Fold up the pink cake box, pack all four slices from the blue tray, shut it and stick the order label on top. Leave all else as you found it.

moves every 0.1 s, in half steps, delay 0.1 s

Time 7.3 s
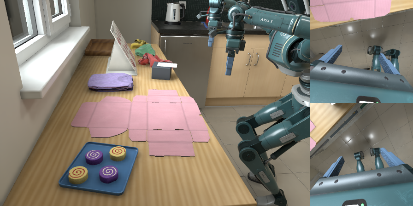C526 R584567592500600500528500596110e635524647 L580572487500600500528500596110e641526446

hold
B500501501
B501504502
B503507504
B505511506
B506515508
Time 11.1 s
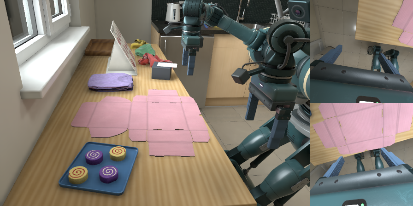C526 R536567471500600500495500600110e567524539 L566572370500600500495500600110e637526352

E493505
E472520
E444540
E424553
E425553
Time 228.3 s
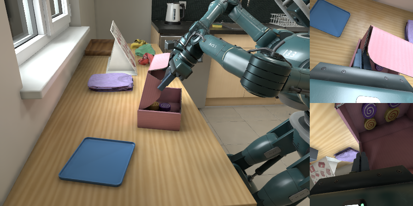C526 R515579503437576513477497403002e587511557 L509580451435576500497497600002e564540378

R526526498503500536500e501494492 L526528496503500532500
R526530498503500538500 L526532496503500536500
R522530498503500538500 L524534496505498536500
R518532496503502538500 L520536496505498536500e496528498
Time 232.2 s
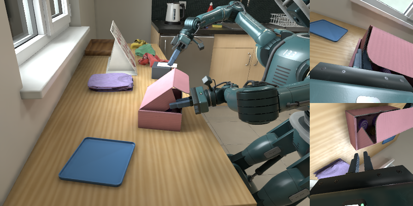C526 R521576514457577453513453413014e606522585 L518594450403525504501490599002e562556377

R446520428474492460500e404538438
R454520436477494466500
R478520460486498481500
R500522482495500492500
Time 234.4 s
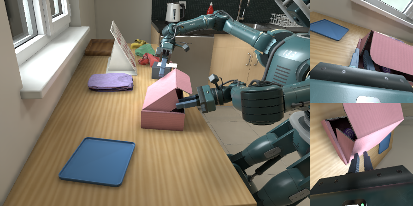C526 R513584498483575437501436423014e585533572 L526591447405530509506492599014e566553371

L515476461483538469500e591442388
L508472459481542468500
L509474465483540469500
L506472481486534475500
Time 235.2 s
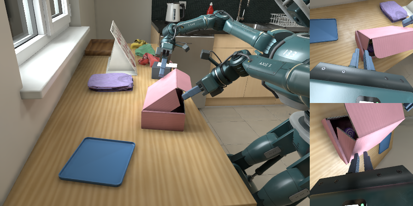C526 R513584498483576437501436423014e585533572 L530579439435568534552507585014e590536349

L514452549466548481500
L512466571467554489500
L510478593470558499500
L507490604474558504500
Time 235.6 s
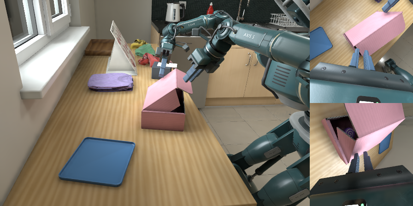C526 R513584498483576437501436423014e585533572 L532569454458584535583520552014e580524364

L505494606476558506500e446474595
L501500604478556506500
L491512599480552504500
L481524584484546501500
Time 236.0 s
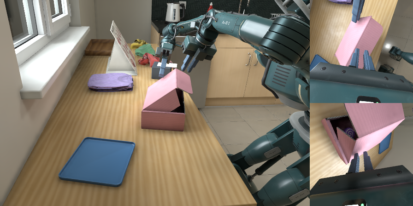C526 R513584498483576437501436423014e585533572 L532569477471589534596528509014e568521386

L481522564490534501500
L486516541494522501500
L492508519
L498504504500502500500e500496504
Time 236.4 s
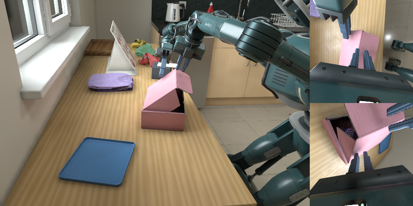C526 R513584498483576437501436423014e585533572 L529573487478592533596527490014e563525396

L500500498
hold
R500500500500500500486 L500500498500500500532
hold
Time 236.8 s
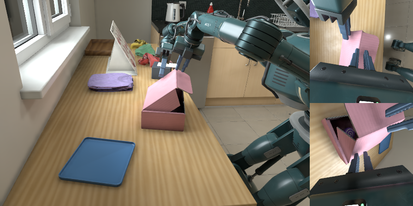C526 R513584498483576437501436423014e585533572 L529573487478591534596527490016e563524396

L500500500
R500500500
hold
hold
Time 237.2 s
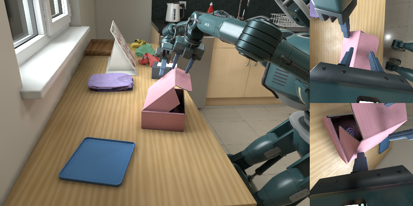C526 R513584498483576437501436423000e585533572 L529573487478592534596527490046e563524396

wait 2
L500506502500498502500
L505518508501496506500
L509526511501494510500
L507524509501496508500
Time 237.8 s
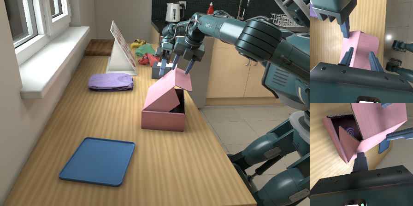C526 R513584498483576437501436423000e585533572 L530575488474591533595530492046e563524397

L503520506501498506500
L500520504500498504500
R494498503 L500518502
R479492512 L498510502500500502500
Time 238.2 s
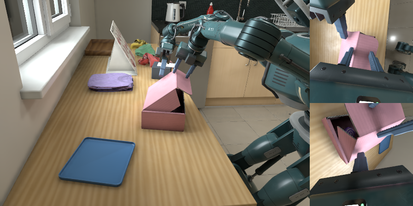C526 R512584498483576437501436423000e585533572 L531579489469589533594535494047e563524397

R462496519500498502500 L498504500
R442520523499496508500
R430544522497496512500
R427558516497496512500
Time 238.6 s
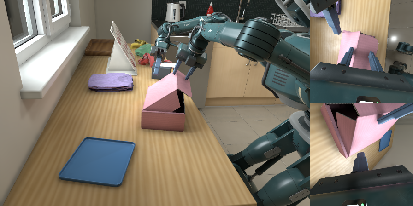C526 R502586502481575436505436424000e580539568 L530580489468589533593535494046e563524397

R436564502495496510500
R458570474493496507500
R480568454492498505500
R498554454
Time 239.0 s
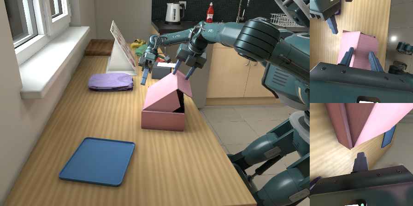C526 R491598501479571433511433426000e574549561 L530580489469589533593535494046e563524397

R507536467496500502500
R513518483
R510506495
hold
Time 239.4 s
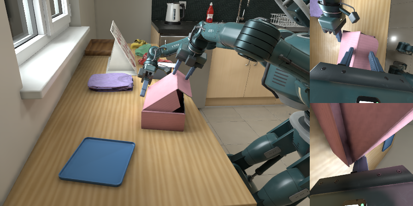C526 R492607494478568430513431429000e573554560 L530580489469589533593535494046e563524397

R502500498
hold
R500500500
L498504500500500502500
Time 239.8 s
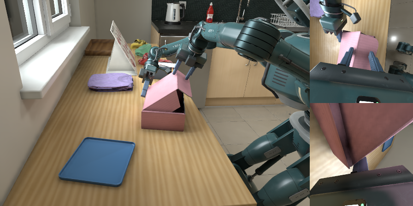C526 R493607494478568430513431429000e573554560 L530580489469589533593535494046e563524397

R504500500 L498512500499500506500
L496520498499500514500
L494528499502500522500e504492502
L492528499502500526500
